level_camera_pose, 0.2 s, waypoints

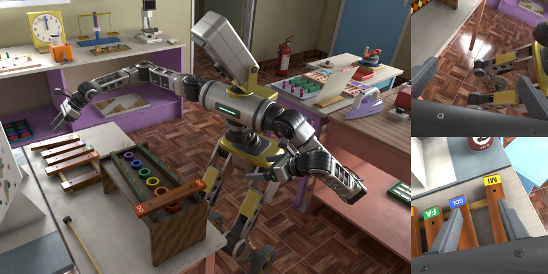R -613 729 1195, -65 67 -36, -49 0 87, 50. L 201 640 839, -64 52 56, 64 -3 77, 110. Base. Camera 1599, 2 53 85, 100 -4 0
R347682549435567464451500587050 L550660460436552556564497577110 B500500500

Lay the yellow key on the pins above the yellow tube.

R342689553434567464452500588050
